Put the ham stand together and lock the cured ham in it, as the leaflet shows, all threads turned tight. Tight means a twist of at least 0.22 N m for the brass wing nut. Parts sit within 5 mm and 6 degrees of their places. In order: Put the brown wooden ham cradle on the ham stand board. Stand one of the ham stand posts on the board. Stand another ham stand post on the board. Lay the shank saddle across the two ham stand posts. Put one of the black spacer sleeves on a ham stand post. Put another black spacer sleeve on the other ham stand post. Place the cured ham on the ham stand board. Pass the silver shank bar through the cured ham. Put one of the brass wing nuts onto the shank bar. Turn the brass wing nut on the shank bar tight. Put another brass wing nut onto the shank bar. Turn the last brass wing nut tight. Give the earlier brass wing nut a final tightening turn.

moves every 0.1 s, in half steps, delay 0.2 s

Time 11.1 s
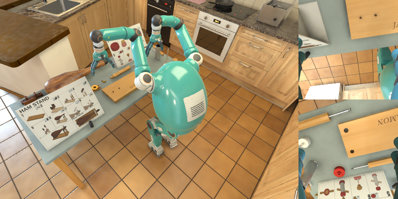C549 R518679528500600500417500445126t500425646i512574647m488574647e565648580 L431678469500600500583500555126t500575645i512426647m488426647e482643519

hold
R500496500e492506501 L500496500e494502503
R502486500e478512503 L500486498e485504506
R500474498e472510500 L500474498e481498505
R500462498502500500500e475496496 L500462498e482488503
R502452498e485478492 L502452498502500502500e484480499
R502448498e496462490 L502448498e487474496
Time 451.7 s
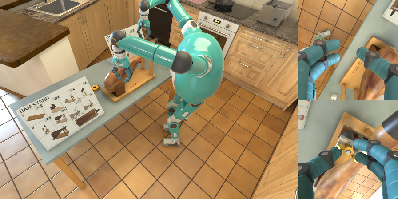C549 R497668558500600500591500457018t500482646i512516647m488518647e542612618 L470654422501600499405501532024t500521646i512480646m488480646e537602388

R503500495500610498500
R501500496500608498500
R501500496500598500500e505484493
R501500496500574500500
R500490498500514500500
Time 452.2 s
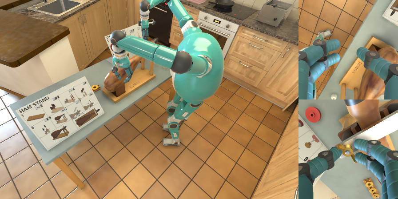C549 R497668557500600500512500401018t500481646i512516647m488517647e543608616 L470654422501600499405501532024t500521646i512480646m488480646e537602388

R500482502500452500500
R501478504500414500500
R499482506500396500500m500501500
R497488507500390500500e499508504
R495496505500390500500e496508503
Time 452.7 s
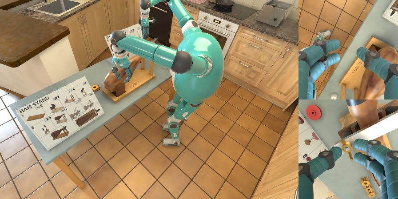C549 R497664557500600500544500410017t500482645i512516647m488516647e544608616 L470654422501600499405501532024t500521646i512480646m488480646e537601388

R494500503500390502500
R494502501500390502500
R496500501500390500500
R494500501500390500500e492508499
R494500499500390500500
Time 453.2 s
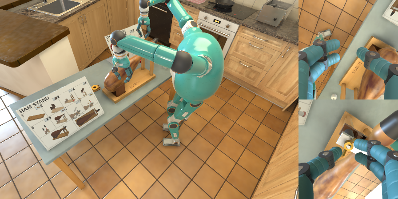C549 R496663558500600500600500503018t500482645i512516647m488517647e542612618 L470654422501600499405501532024t500521646i512480646m488480646e537601389

R495500497500388502500
R495498497500388502500
R497500496500388500500e491508497
R497500494500388500500
R499502494500390502500
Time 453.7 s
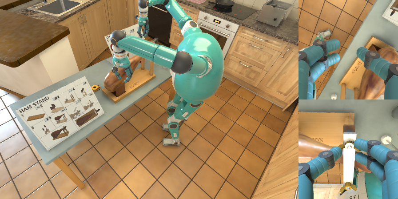C549 R495663558500600500556500583018t500482645i512516647m488517647e539615617 L470654422501600499405501532024t500521646i512480646m488480646e537602388

R499514496500404500500
R499522496500422500500
R500522498500454500500
R502518500
R502508500500498500500
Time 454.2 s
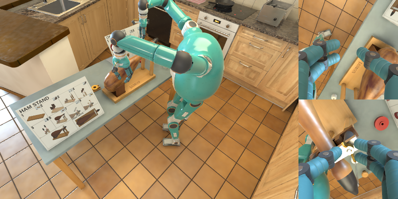C549 R494666556500600500473500596018t500482645i512516647m488517647e537619617 L470654422501600499405501532024t500521646i512480646m488480646e537601388

R500502500e502494500
hold
hold
R500498502500532500500
R498500502500566500500
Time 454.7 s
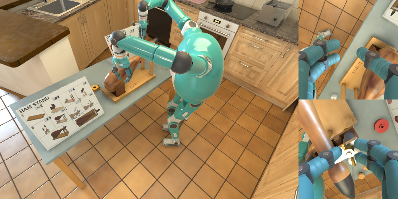C549 R494668556500600500470500595018t500482645i512516647m488517647e537619618 L470654422501600499405501532024t500521646i512480646m488480646e537602388

R499500504500590500500
R501500506500602500500e510486500
R503500506500608500500
R505500503500610500500m500499499
R505502503500610500500
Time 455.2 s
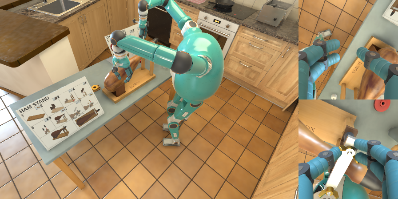C549 R494668557500600500541500591018t500482645i512516647m488518647e538617618 L470654422501600499405501532024t500521646i512480646m488480646e537602388

R504500501500608500500m500498499e510484498
R506500501500608498500
R506498499500610500500
R504500499500610500500m500497500
R504500497498608500500e508486497
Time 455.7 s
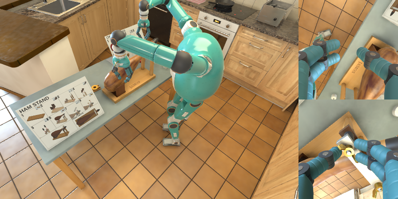C549 R496668558500600500600500501018t500482645i512516647m488518646e541613618 L470654422501600499405501532024t500521646i512480646m488480646e537601388

R503500495498610500500
R503500495500608498500
R503500495500594498500
R502500498500572500500
R500490500500512500500
